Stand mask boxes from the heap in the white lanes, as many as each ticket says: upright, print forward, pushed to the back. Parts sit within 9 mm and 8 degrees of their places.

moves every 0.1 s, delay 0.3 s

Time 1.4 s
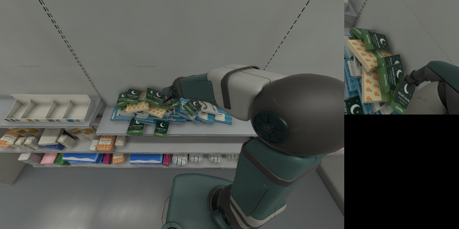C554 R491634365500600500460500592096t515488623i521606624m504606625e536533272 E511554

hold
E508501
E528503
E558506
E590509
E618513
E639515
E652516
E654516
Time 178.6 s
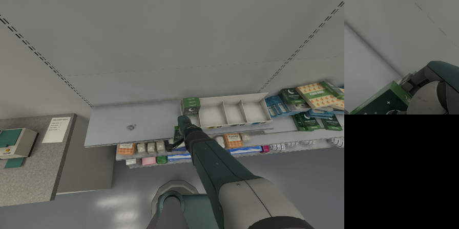C562 R508646305499600505488495599017t515531624i521562625m505564625e524531215 E590562

hold
hold
hold
hold
hold
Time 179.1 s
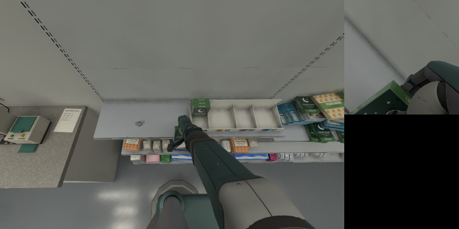C562 R509646305499600505488495599017t515531624i521562625m505564625e523531215 E590562

hold
R513501510505503500500
R526503522510505500500
R536506532513507499500
R542507537515507498500
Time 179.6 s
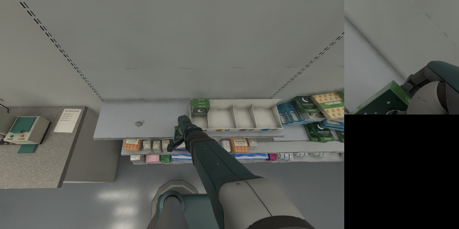C562 R511647307499600508490492599017t515531624i521562625m505564625e524531216 E590562

R542506536516507497500
R538505531514506497500
R531504525512505497500
R524503519509504497500
R514501510505502498500
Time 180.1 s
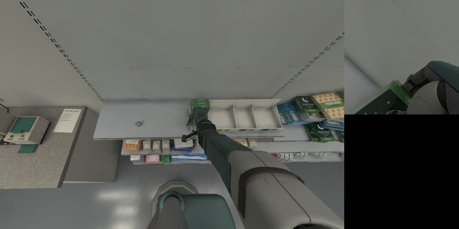C562 R528649324504595531500469595017t515531624i521562625m505564625e528536227 E590562

R506500503
hold
hold
R500511502501500500500
R500523504
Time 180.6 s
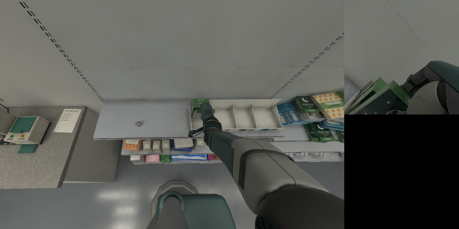C562 R537651332508591540503459591017t515531624i521562625m505563625e531541235 E590562

R500529506
R500529508
R500524509
R500518508
R499509505
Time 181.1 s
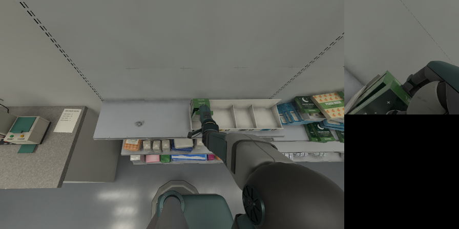C562 R537660334508591541503459591017t515531624i521562625m505563625e532546242 E590562

hold
R500500499
hold
Rt502517495i500490497m499494498
Rt501506498i500496499m500498499
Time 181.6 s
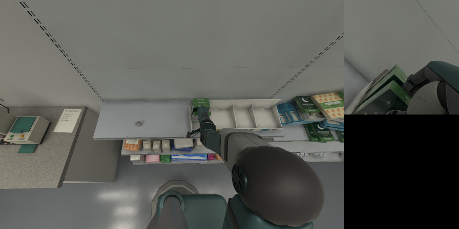C562 R537667337508591541502459591017t515531624i521562625m505563625e532552249 E590562

Rt500499500i500501500m500501500
R500501500t500498500i500503500m501503500
hold
hold
R500498500
R500491499502501502500
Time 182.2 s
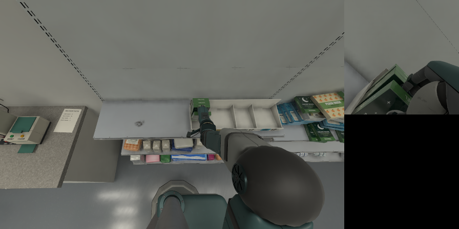C562 R537667337508591541502459591022t515528624i521565625m505566625e532552249 E590562

R500483498504502503500
R500482498508501502500
R500485499511500500500
R500492502508500499500
R500498503t500499500
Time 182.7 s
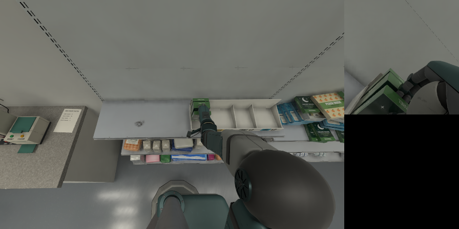C562 R537661337506588547505453588023t515528624i521566625m505567625e532550247 E590562

R500500505m499500500
R500499504i500501500
R499495494
R500489482498500500500
R504482472492501501500
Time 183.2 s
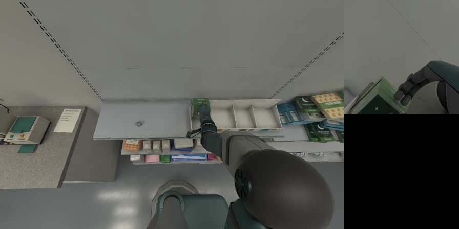C562 R537659338507585553505447585024t515528624i521566625m504567625e532550247 E590562

R508476467486503503500
R511472464480504504500
R514470463477505504500
R515469462476505504500
R514470463476505504500
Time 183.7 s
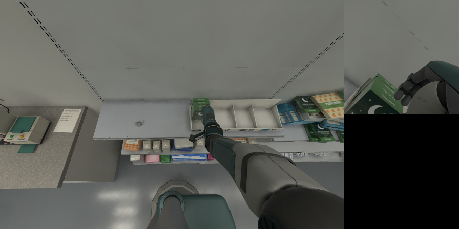C562 R539651326506592540509460591024t515527624i521566625m504567625e532541235 E590562

R513474468478505504500
R512479474482505504500
R508487485489503502500
hold
R502499499499500500500
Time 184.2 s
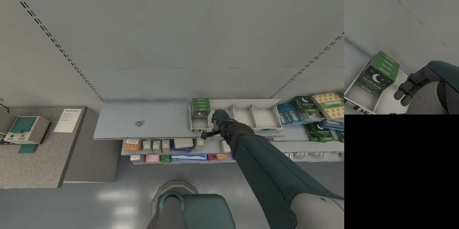C562 R546635304499600497520503598024t515527624i521566625m504567625e531529207 E590562

R501500500
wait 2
B501500500
B504500500
B508500500
B513500500
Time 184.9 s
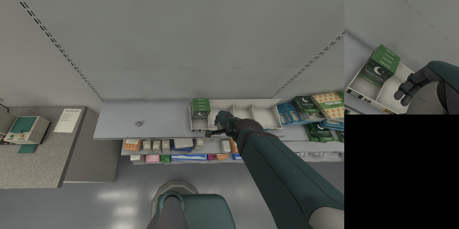C562 R547634303499600493520507598024t515527624i521566625m504567625e531529206 E590562

B517500500
B522500500
B526500501
B530500501
B534500501
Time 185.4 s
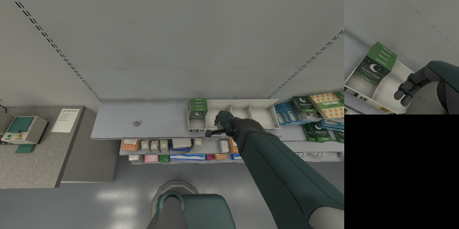C562 R547634303499600493520507598024t515527624i521566625m504567625e532529206 E590562

B538500500
B541500501
B544500501
B548500501
B553500501
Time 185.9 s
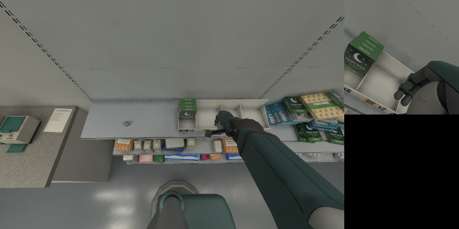C562 R547634303499600493520507598024t515527624i521566625m504567625e531529206 E590562

B555500501
B558500501
B561500501
B563500501
B566500501
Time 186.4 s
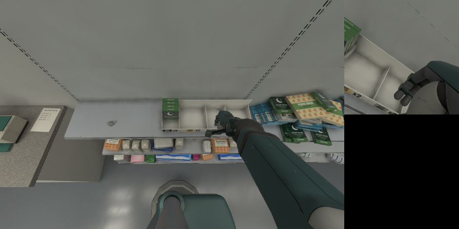C562 R547634303499600493520507598024t515527624i521566625m504567625e530529206 E590562

B568500501
B569500501
B571500501
B572500501
B573500501
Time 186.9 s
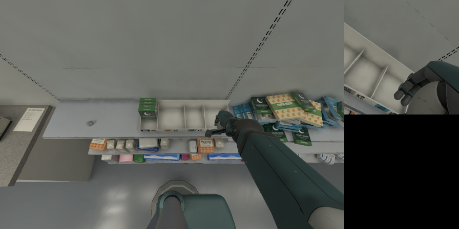C562 R547634303499600493520507598024t515527624i521566625m504567625e534529206 E590562

B574500501
B576500502
B575500502
B575500502
B575500501
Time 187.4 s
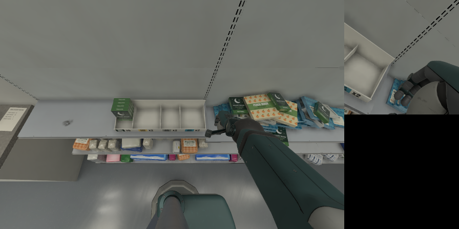C562 R547634303499600493520507598024t515527624i521566625m504567625e531529206 E590562

B575500501
B574500501
B573500501
B572500501
B570500502
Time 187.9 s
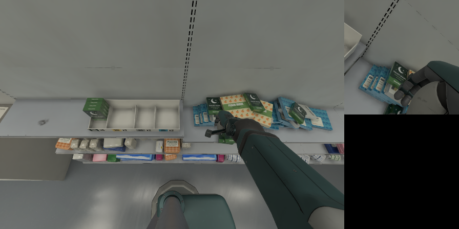C562 R547634303499600493520507598024t515527624i521566625m504567625e535529206 E590562

B568500502
B567500501
B565500501
B563500501
B560500501
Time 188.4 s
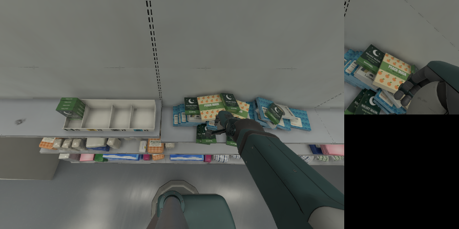C562 R547634303499600493520507598024t515527624i521566625m504567625e530529206 E590562

B557500501
B553500501
B551500501
B547500501
B543500501
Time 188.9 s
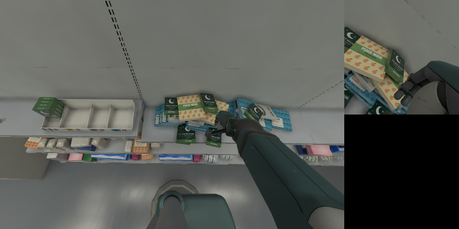C562 R547634303499600493520507598024t515527624i521566625m504567625e533529206 E590562

B540500501
B536500500
B532500500
B528500500
B524500501
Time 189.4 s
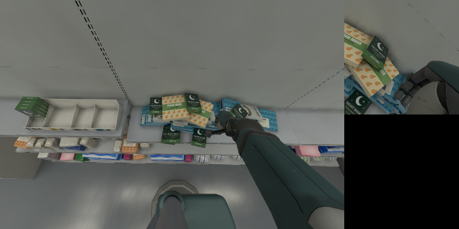C562 R547634303499600493520507598024t515527624i521566625m504567625e530529206 E590562

B520500501
B515500500
B511500500
B507500500
hold
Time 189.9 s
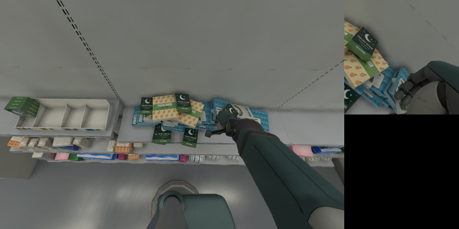C562 R547634303498600493520507598024t515527624i521566625m504567625e531529206 E590562

hold
hold
hold
hold
R486499498506497499500
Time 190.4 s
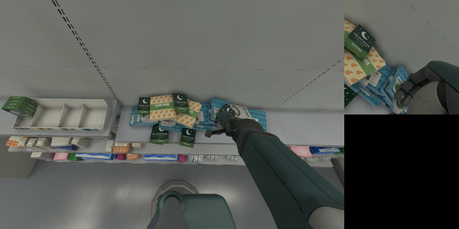C562 R547634303499600493520507598024t515527624i521566625m504567625e531529206 E590562

R470497496512493498500
R459496494516490498500
R456497494517489498500
R460498495516490499500
R467498496513492500500
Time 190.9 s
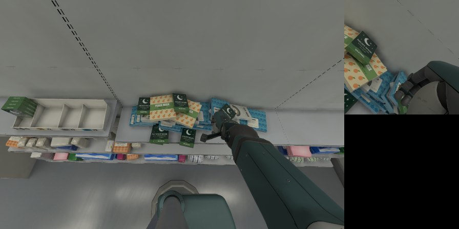C562 R539633302501600505514495599024t515527624i521566625m504567625e528528200 E590562

R479499498508495501500
hold
hold
hold
hold
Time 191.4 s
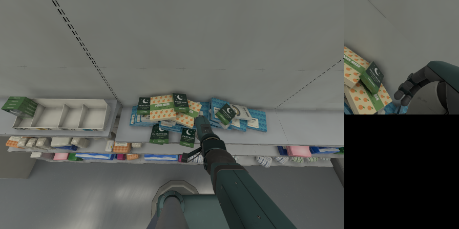C562 R523632301500596528500472596024t515527624i521566625m504567625e527527196 E590562

hold
R498504504498493493500t500494500i500506500m500506500
R496508509497486485500
R494512514496481480500
R493515516495477476500
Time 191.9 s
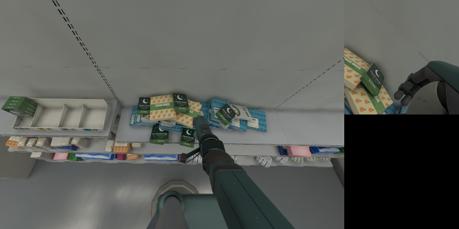C562 R522633302503596527495474596027t515526624i521568625m504568625e527527198 E590562

R492516516495474475500
R492516515495474475500
R493516515495473475500
R493516515496472475500
R493516515496472476500
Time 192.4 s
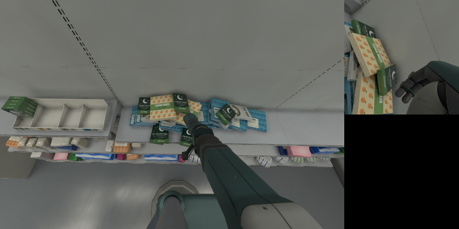C562 R521639309530592525452492587036t515522624i521572625m504573625e526529208 E590562

R493517514496472477500
R494517514496471477500
R495517514497470477500
R495517514497470478500
R495517514496470479500
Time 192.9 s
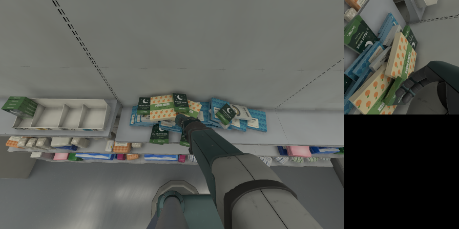C562 R518649319553573543417532546036t515522624i521572625m504573625e522535225 E590562

R496517515496470479500
R497517515497469480500
R497517515497469480500
R498517515496468481500
R498517515496468481500
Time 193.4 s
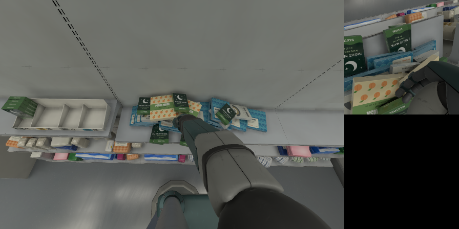C562 R516658328546556568425567496036t515522624i521572625m504573625e520542237 E590562

R498517516496468482500
R499516516496469484500
R499515516496471486500
R499517516497477489500
R499518515498484493500
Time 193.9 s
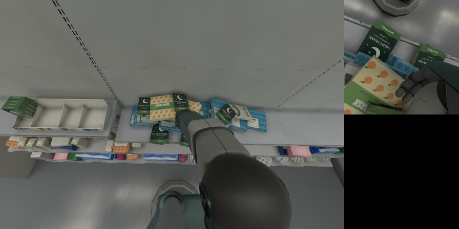C562 R513667337518551584467584457036t515522624i521572625m504573625e519550247 E590562

R499512510499492496500
hold
R500501500500500500500
R501501500
R501501502m500505502
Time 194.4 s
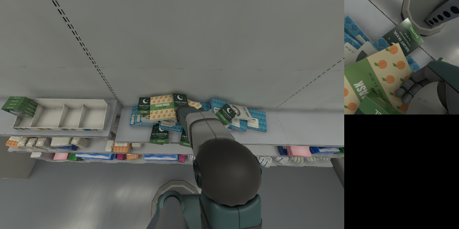C562 R512673343502553585490584447034t515522624i521572625m504569624e518557253 E590562

R500501510501501500500m500506502
R500502520502502501500m500506502
R500503523m500506501
R499503522
R500503513m500507502
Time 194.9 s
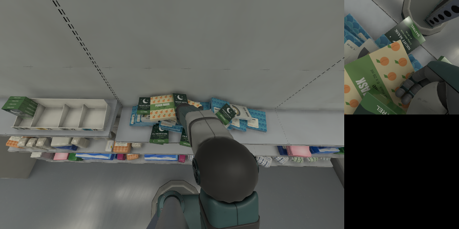C562 R511673348502552585489585448035t515522624i521572625m504570625e518560256 E590562

R501503505m500508502
Rm500509502
Rm500509502
Rt500504500i500497500m500499501
Rm500497500
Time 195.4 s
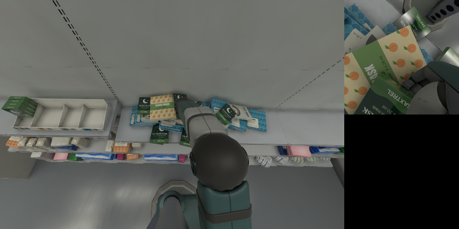C562 R511673354503552585488585448035t515522624i521573625m504570625e518563258 E590562

Rt500504500i500497500m500496500
Rt500504500i500497500m500496500
Ri500497500m500502500
Rt500503500i500497500
R501500500500500500500t500498500i500497500
Rt500503500i500499500m500500501
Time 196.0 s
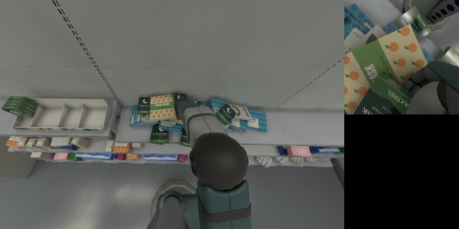C562 R511674353503552585488585448024t515527624i521568625m504563625e518563258 E590562

Rt501513497i500494499m500497500
Rt502523493i499488496m500494498
R501497499t502524491i499485495m500493497
R504484497t502524491i499484495m500491497
R506469494500501500500t502523492
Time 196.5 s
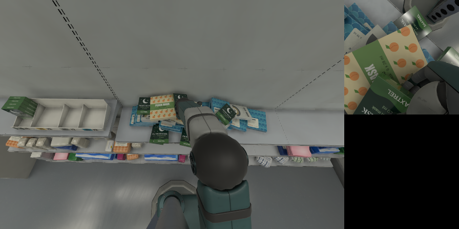C562 R511674353503552585488585449021t516529624i521566625m504564625e518563258 E590562

R505456488
R502449483500503501500
R499451480497513505500
R498457479495524509500
R497468482494531511500
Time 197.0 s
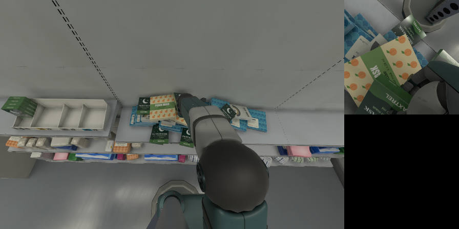C562 R513656349504552585487585449016t516532624i520564624m504562625e520552248 E590562

R497477484493534512500
R497482487493535511500
R497485489494535510500
R498489490494534509500
R498491491494535509500
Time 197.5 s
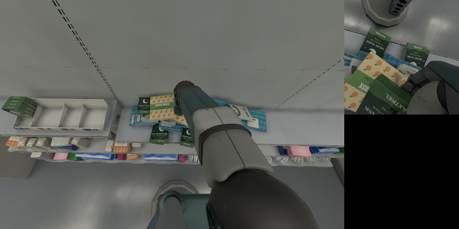C562 R513641339533563570449574457016t516532624i520564624m504562625e519544240 E590562

R498492492494536508500
R499493493494535507500t500522492i500487496
R500494493494536507500
R500494493494536506500
R500493494495536505500
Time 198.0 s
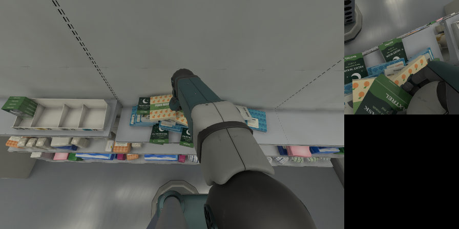C562 R513636333556577532420560494016t516532624i520564624m504562625e519544240 E590562

R501494494495536505500
R502495492495536504500
R503495491495536504500
R503496491495536503500
R502498490495536502500
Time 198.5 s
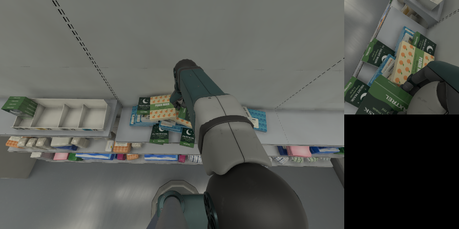C562 R513633327553584485427554542016t515532624i521563624m504562625e519546242 E590562

R503500488495536502500t502522492m501491496
R503500487496536501500
R503499486496535501500
R503499487496530500500
R502500493498518500500
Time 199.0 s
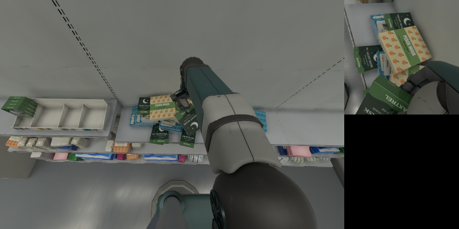C562 R513632319521582447471557577016t515531624i521563624m504562625e522546242 E590562

hold
hold
hold
R500499499
B498500500
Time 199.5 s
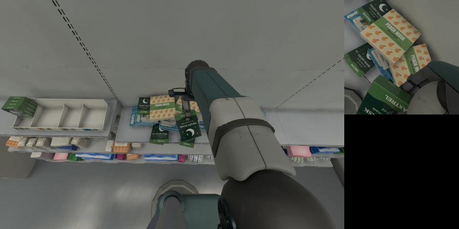C562 R513632316505580441494560580016t515531624i521563624m505562625e523544240 E590562

B494500500
B490500500
B485500500
B481500499
B477500499
B473500499
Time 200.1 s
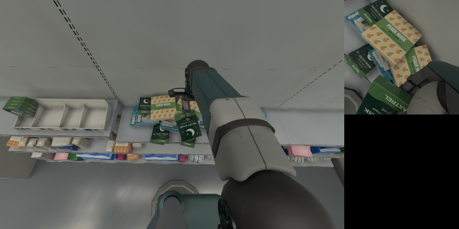C562 R513632316505580441493560580016t515531624i521563624m505562625e523544240 E590562

B469500499
B466500498
B462500498
B458500498
B455500498
